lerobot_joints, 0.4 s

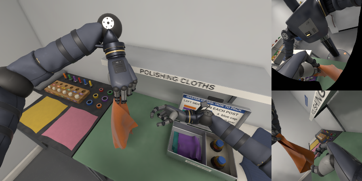R joints 24 50 -43 99 137 -47 -6, 441 -93 252, -46 87 -16, 88 47 0, 35, tips 15 21 124, 24 72 125, 6 72 125, -10 40 66, -21 39 59. L joints 91 23 -71 91 130 -107 -80, 408 54 422, 0 0 -100, 94 35 0, 0, tips 14 -42 126, 24 -49 125, 7 -49 126, -10 -43 56, -22 -41 51. Torso joints 803. Head 0 43. Camera 133 0 720, 73 0 -68, 0 -100 0
{"right_j1.pos": 24.4, "right_j2.pos": 50.4, "right_j3.pos": -43.3, "right_j4.pos": 98.9, "right_j5.pos": 137.5, "right_j6.pos": -46.7, "right_j7.pos": -5.8, "right_grip.pos": 37, "right_thumb_x.pos": 14.8, "right_thumb_y.pos": 21.5, "right_thumb_z.pos": 124.4, "right_index_x.pos": 23.8, "right_index_y.pos": 71.6, "right_index_z.pos": 125.2, "right_middle_x.pos": 6.3, "right_middle_y.pos": 71.9, "right_middle_z.pos": 125.1, "right_ring_x.pos": -9.9, "right_ring_y.pos": 40.0, "right_ring_z.pos": 65.9, "right_little_x.pos": -21.0, "right_little_y.pos": 38.7, "right_little_z.pos": 59.3, "left_j1.pos": 90.6, "left_j2.pos": 23.3, "left_j3.pos": -70.7, "left_j4.pos": 90.6, "left_j5.pos": 129.6, "left_j6.pos": -106.8, "left_j7.pos": -79.6, "left_grip.pos": 0, "left_thumb_x.pos": 14.4, "left_thumb_y.pos": -42.4, "left_thumb_z.pos": 125.6, "left_index_x.pos": 23.8, "left_index_y.pos": -48.5, "left_index_z.pos": 125.1, "left_middle_x.pos": 6.5, "left_middle_y.pos": -49.1, "left_middle_z.pos": 126.2, "left_ring_x.pos": -9.7, "left_ring_y.pos": -42.7, "left_ring_z.pos": 55.9, "left_little_x.pos": -21.8, "left_little_y.pos": -41.5, "left_little_z.pos": 51.0, "t1.pos": 803.4, "pan.pos": 0.0, "tilt.pos": 43.0}

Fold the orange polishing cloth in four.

{"right_j1.pos": 27.8, "right_j2.pos": 48.0, "right_j3.pos": -45.1, "right_j4.pos": 98.1, "right_j5.pos": 136.0, "right_j6.pos": -47.8, "right_j7.pos": -3.4, "right_grip.pos": 37, "right_thumb_x.pos": 14.8, "right_thumb_y.pos": 21.6, "right_thumb_z.pos": 124.4, "right_index_x.pos": 24.1, "right_index_y.pos": 72.0, "right_index_z.pos": 125.6, "right_middle_x.pos": 6.3, "right_middle_y.pos": 71.9, "right_middle_z.pos": 125.2, "right_ring_x.pos": -10.2, "right_ring_y.pos": 40.4, "right_ring_z.pos": 65.8, "right_little_x.pos": -20.7, "right_little_y.pos": 38.6, "right_little_z.pos": 59.3, "left_j1.pos": 93.6, "left_j2.pos": 22.7, "left_j3.pos": -74.5, "left_j4.pos": 89.4, "left_j5.pos": 131.9, "left_j6.pos": -107.4, "left_j7.pos": -84.7, "left_grip.pos": 1, "left_thumb_x.pos": 18.3, "left_thumb_y.pos": -76.3, "left_thumb_z.pos": 110.0, "left_index_x.pos": 19.1, "left_index_y.pos": -34.7, "left_index_z.pos": 118.2, "left_middle_x.pos": 4.3, "left_middle_y.pos": -33.3, "left_middle_z.pos": 116.8, "left_ring_x.pos": -10.7, "left_ring_y.pos": -42.6, "left_ring_z.pos": 56.0, "left_little_x.pos": -21.2, "left_little_y.pos": -40.8, "left_little_z.pos": 51.7, "t1.pos": 801.2, "pan.pos": 0.0, "tilt.pos": 43.0}
